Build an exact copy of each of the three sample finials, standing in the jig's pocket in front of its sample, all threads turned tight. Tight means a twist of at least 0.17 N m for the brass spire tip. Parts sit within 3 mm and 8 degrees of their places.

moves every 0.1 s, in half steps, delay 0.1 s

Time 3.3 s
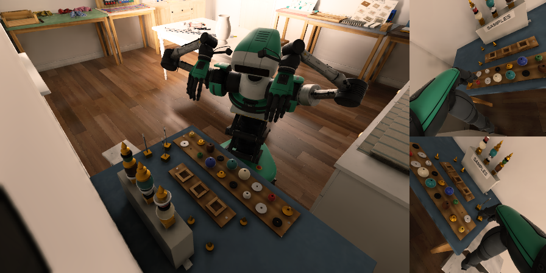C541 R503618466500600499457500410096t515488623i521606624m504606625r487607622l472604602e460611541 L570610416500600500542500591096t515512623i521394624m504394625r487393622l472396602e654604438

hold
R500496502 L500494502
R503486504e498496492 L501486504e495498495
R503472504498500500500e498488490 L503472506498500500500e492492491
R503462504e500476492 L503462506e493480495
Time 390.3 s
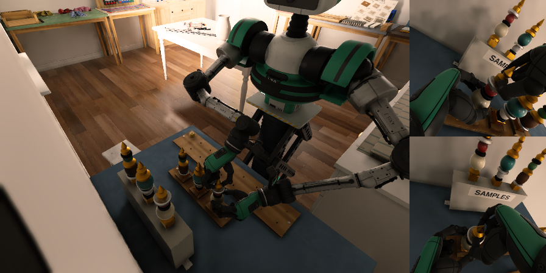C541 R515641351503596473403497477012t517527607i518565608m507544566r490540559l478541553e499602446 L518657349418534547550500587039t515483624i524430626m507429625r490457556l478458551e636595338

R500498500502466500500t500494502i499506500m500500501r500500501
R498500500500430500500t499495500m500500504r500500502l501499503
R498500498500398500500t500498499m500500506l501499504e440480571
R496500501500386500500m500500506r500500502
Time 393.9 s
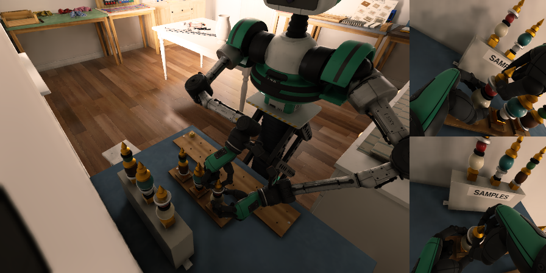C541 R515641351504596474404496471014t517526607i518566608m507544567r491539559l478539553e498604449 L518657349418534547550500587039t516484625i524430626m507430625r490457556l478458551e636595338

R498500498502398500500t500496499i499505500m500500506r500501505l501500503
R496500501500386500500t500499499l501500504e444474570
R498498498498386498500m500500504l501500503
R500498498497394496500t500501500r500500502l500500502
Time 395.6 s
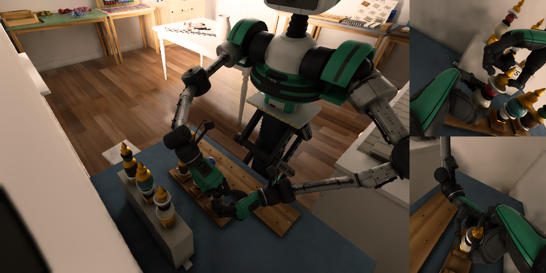C541 R516641351522596514564497423020t517522606i517572608m507544574r491540566l479539559e498594443 L518657349418534547550500587039t516484625i524430626m507430625r490457556l478458551e636595338

hold
R500502502t500504500
Rt500502500i500495500
Rt499497500i500495500
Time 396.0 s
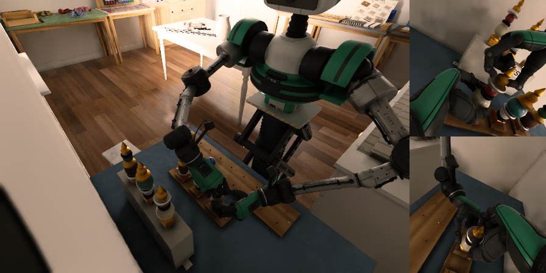C541 R516642351522596515563497423013t517527607i518566608m507544574r491540566l479539559e498595443 L518657349418534547550500587039t516484625i524430626m507430625r490457556l478458551e636595338

R500500500500504500500i500495500
R500500502500518500500t500501499i500499499
R498500502500536500500t501507498i501495497m500500498r499500498l500500498
R497500505500560500500t501512496i502491495m500500497r500500497l500500497e456508566
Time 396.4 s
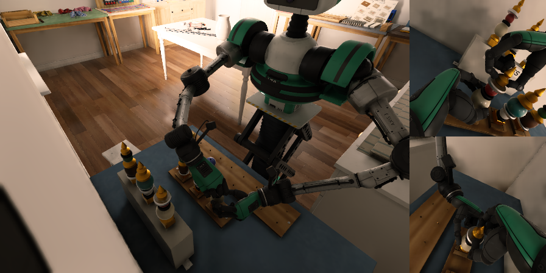C541 R516642351524596512554497416012t517526606i518563607m507544574r490540565l479539559e495596447 L518657349418534547550500587039t516484625i524430626m507430625r490457556l478458551e636595338

R499498506500580500500t501512496i502490495m500500497l501500497
R502500508500588500500t501509497i501491496m500500497r500500497l501501497
R503500506500588500500t501510497i501490496m500500497r500500497e473502552
R503502504500588500500t501511496i502488495m500500497l500500498
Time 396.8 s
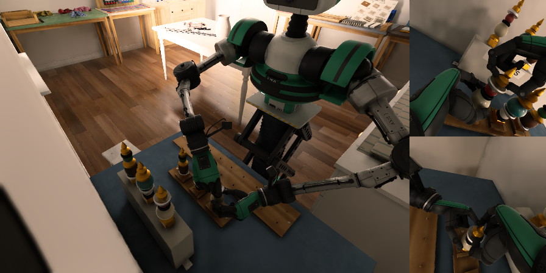C541 R515642351526597497499497400010t517528607i518563607m507544570r490540561l479540555e487596460 L518657349418534547550500587039t516484625i524430626m507430625r490457556l478458551e637595338

R503502504500594500500t501511495i502487494m500500497r500500497l500500498
R503502504500600500500m500500497l500500498
R502502502500608500500m500500497r500501497l500501498
R502502502502616500500m500500497l500501498
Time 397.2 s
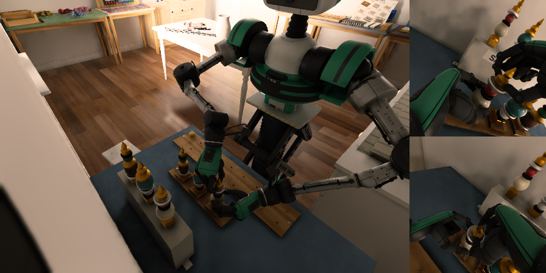C541 R515642352519596481437497422010t517529607i518563608m507544566r491540558l479540553e489600459 L518657349418534547550500587039t515484625i524430626m507430625r490457556l478458551e637595338

R502502502502614502500t501507497i501491496m500500499r500500499l500500499e560522423
R502502502502590502500t500502499i500498499m500500501r500499501l500499501
R502500500502558502500t500499500i500501500m500500502
R500500502502528502500t500498500
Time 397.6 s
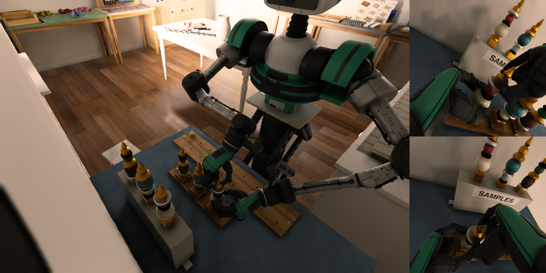C541 R515642351505596473404497473010t516529607i518564608m507544566r491540558l478540553e499604448 L518657349418534547550500587039t516483625i524430626m507430625r490457556l478458551e636595338

R498498502502506502500t500497501i500502500
R498498502502482500500t500497500i500502500
R500498500502456500500t500493501i499507499m500500502r500500502l500500502e467490531
R498500498500420500500t500496500i499506500m500500505l501499502
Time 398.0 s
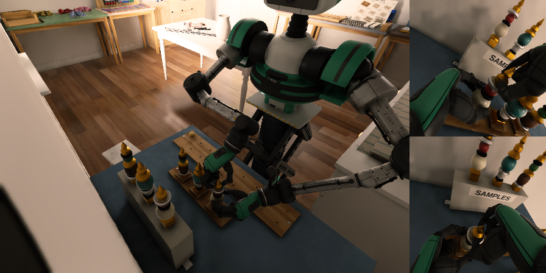C541 R515641351507597475407497464016t516524607i517567608m507544567r491540559l478540553e497603449 L518657349418534547550500587039t516484625i524430626m507430625r490457556l478458551e636595338

R498500498500394500500t500498499m500500506r499501504l501498503e441476573
R498498498500384498500i500501500m499500505r499501504l501499503
R500498498500388498500r500500503l500500502
R500498498498396498500m500500502r500500502
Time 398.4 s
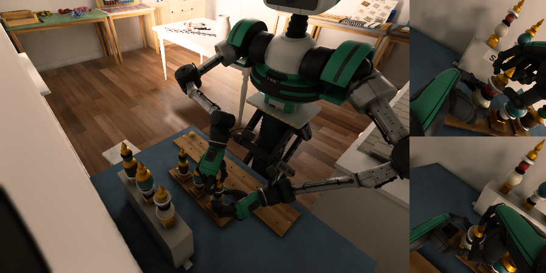C541 R515642351522597488456498410020t516522606i517571608m506544573r490540563l479538557e488598461 L518657349418534547550500587039t515484625i524430626m507430625r490457556l478458551e637595338

R497496496496404499500r500500502l500500501
R497494494498410498500m500500501r500500502l500500502
R499496494498410498500r500500502
R501498494498408498500
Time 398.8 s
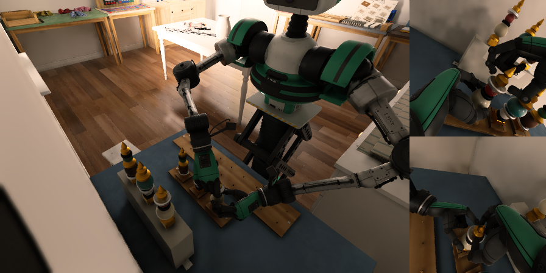C541 R515642351525597503519498402020t516522606i517571607m506543574r490540566l479538559e489596457 L518657349418534547550500587039t516484625i524430626m507430625r490457556l478458551e637595338

R503500495498416498500t501505500i500495500l500501501
R504498497500432498500
R502500500500456498500i501495500
R500500500500480500500i500495500
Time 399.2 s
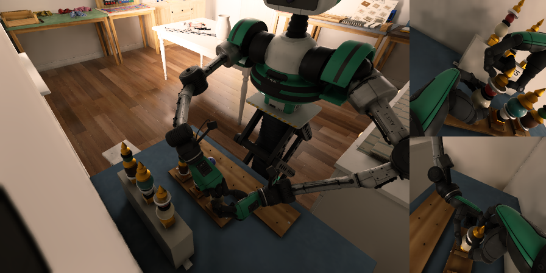C541 R516642351523596514562497421014t517526606i517567608m506543574r490540566l478539560e497595444 L518657349418534547550500587039t516484625i524430626m507430625r490457556l478458551e636595338

Rt500502500i500495500
Rt500499500i501495500
R500500500500508500500t500500499i500499499
R500500500500524500500t500505498i501495497m500500498r500500498l501500498
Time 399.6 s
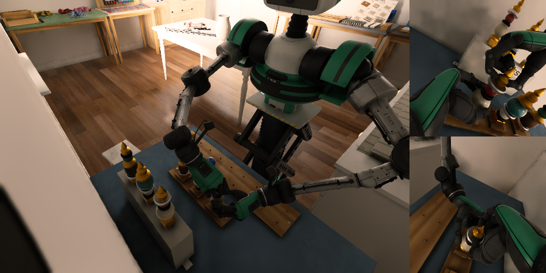C541 R516642351523596514562497422012t517526607i518563608m506543574r490540566l478539560e497595444 L518657349418534547550500587039t516484625i524430626m507430625r490457556l478458551e637595338

R498500502500546500500t501511496i502491495m500500497r500500497e462508554
R497500507500570500500t501512496i502489495m500500497l501500497
R499498506500584500500m500500497r500500497
R501500506500588500500t502512495i502488495m500500497r500500497l501500497e467498561
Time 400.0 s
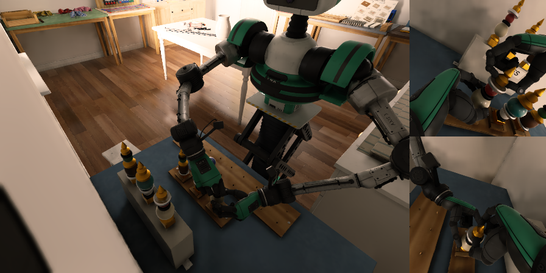C541 R515642351526597504524497403010t517528606i518563607m506543571r490540563l479539557e489596456 L518657349418534547550500587039t516484625i524430626m507430625r490457556l478458551e637595338

R503500506500588500500m500500497r500500497 L502498500
R503502506500588500500i502487494m500500497r500500497l500500498
R503502506502592500500m500500497r500500497l500500498
R503502504502600500500
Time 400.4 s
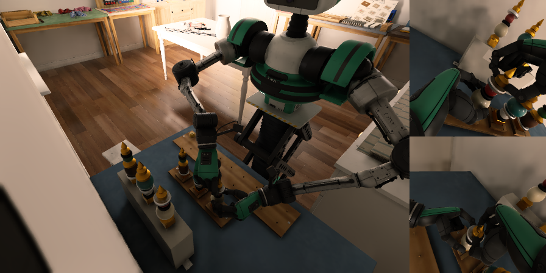C541 R515642352523596488464497407009t517529606i518563608m506544567r490540559l479539554e487596462 L518657349418534547550500587039t515484625i524430626m507430625r490457556l478458551e637595338

R502502502502610500500m500500497r500501498l500501498
R502502502502620502500
R502500502502608502500t500506498i501493498m500500499e558520423
R502500502502580502500t499500500i500499500m500500502r500499501l500499501
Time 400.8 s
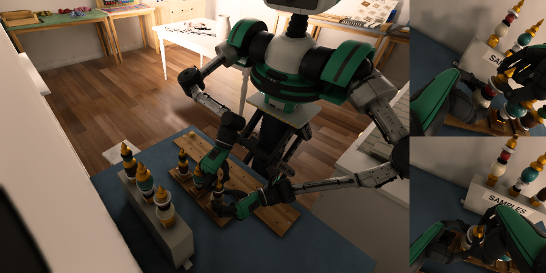C541 R515642351509596474410497457009t517529607i518563608m506544564r491541558l479540552e495602451 L518657349418534547550500587039t515484625i524430626m507430625r490457556l478458551e637595338

R500500502502548502500t500499500i500501500m500500502
R500498502502522502500t500498500i500502499
R500498500502498502500t501497499i500502499
R498498500502476502500t500497500i500502500
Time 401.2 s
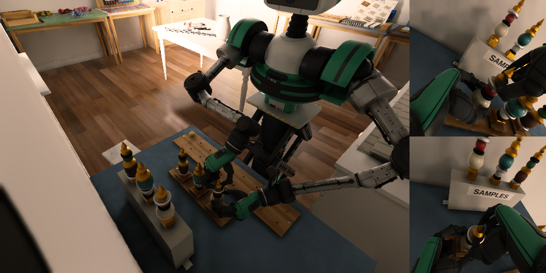C541 R515642351503596474403497476013t517527607i518566607m506544566r491539559l479539553e499603447 L518657349418534547550500587039t515484625i524430626m507430625r490457556l478458551e637595338

R498498500500444500500t500494500i499506500m500500503r500500502l500500502
R498500500500410498500m500500505e444482566
R498498500500388498500t499498500m500500506r499501504
R498498500500386498500m500500505r499501504l500500502
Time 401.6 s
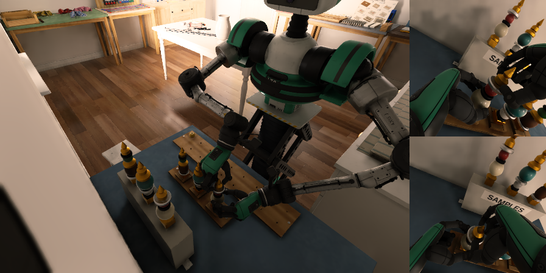C541 R515642351516597480429498429021t517521607i517571607m506543571r490540561l478539555e490600457 L518657349418534547550500587039t515484625i524430626m507430625r490457556l478458551e637595338

R500496498498390498500t500501500
R499498496498400498500m500500502r500500502
R499496494498410498500r500500502l501500502e494470491
R499496494498414498500r500500502
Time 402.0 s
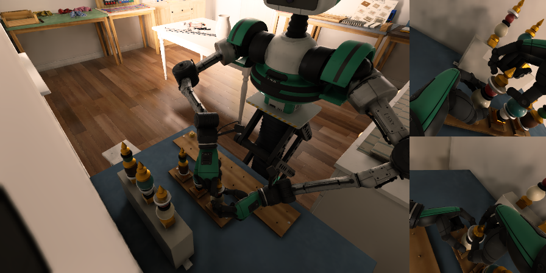C541 R515642352525597496491498400020t517522607i517572607m506543574r490540565l478539557e487595461 L518657349418534547550500587039t515484625i524430626m507430625r490457556l478458551e637595338

R499496494498412498500
R501498496498410498500l500500501
R503498495498420498500l500500501e541494429
R504498497500436498500
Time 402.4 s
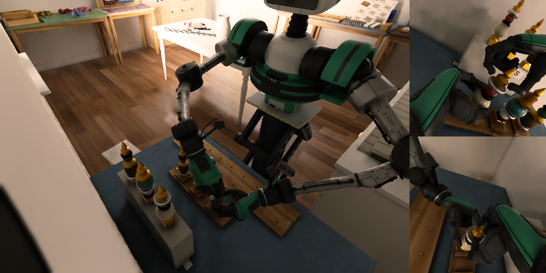C541 R515642351524597510549497413020t517522607i517572607m506543574r490540566l479539559e493594449 L518657349418534547550500587039t515484625i524430626m507430625r490457556l478458551e637595338

R502498500500460500500
R502496500500480500500
hold
hold
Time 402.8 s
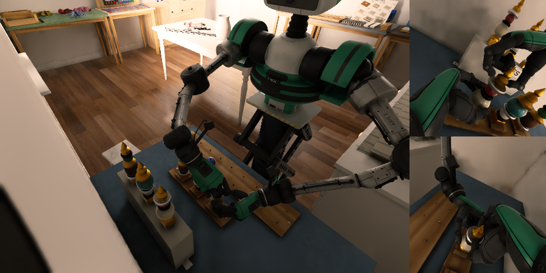C541 R516641351522596515564497423020t517522607i517572607m506543574r490540566l479539559e497593443 L518656349418534547550500587039t515484625i524430626m507430625r490457556l478458551e637595338

hold
R500502500t500503499i500497500
R502504500t501505499i501495500
Rt501505500
R500500502i501495500
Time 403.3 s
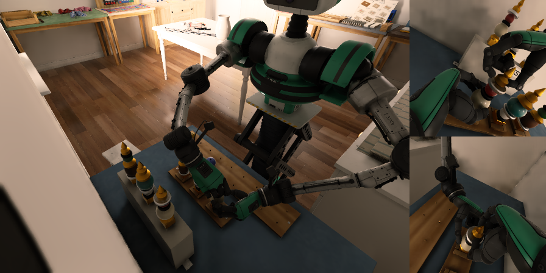C541 R516642351522596515564497423014t517526606i517568607m506543574r490540566l479539559e497593443 L518657349418534547550500587039t515484625i524430626m507430625r490457556l478458551e637595338

R500500502500502500500t499497500i500495500
R500500502500504500500t499496500i500495500
R500500500500518500500i500495500
R498498502500536500500t500499500i500499500
